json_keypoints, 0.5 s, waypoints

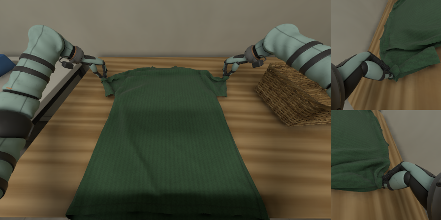R 738 -293 43, -1 -1 -100, 75 66 -1, 0, tips 11 36 104, 19 43 106, 4 36 104. L 733 296 41, 0 0 -100, -68 73 0, 0, tips 14 -32 106, 18 -43 106, 3 -39 106. Base. Head 0 30. Camera 275 0 362, 62 0 -78, 0 -100 0
{"right": {"points": [739.2, -292.3, 162.9, 730.9, -299.9, 43.0, 746.0, -286.8, 42.8], "thumb": [10.6, 36.4, 104.2], "index": [19.2, 42.9, 105.8], "middle": [3.7, 35.8, 103.5]}, "left": {"points": [733.4, 295.9, 161.0, 726.2, 303.1, 41.0, 739.9, 288.5, 41.0], "thumb": [13.6, -31.8, 105.6], "index": [18.1, -43.0, 105.7], "middle": [3.5, -38.7, 105.7]}, "base": [0.0, 0.0, 0.000], "head": [-0.001, 0.523]}

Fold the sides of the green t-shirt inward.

{"right": {"points": [765.3, -321.0, 155.5, 758.6, -329.7, 35.6, 771.4, -314.4, 35.4], "thumb": [17.8, 70.1, 83.1], "index": [14.8, 18.6, 91.7], "middle": [5.0, 27.1, 97.4]}, "left": {"points": [757.9, 326.2, 153.9, 751.5, 334.7, 33.9, 763.4, 318.6, 33.8], "thumb": [18.4, -70.9, 82.8], "index": [15.0, -19.2, 91.5], "middle": [5.4, -26.2, 97.2]}, "base": [-0.1, 0.0, 0.000], "head": [-0.001, 0.525]}
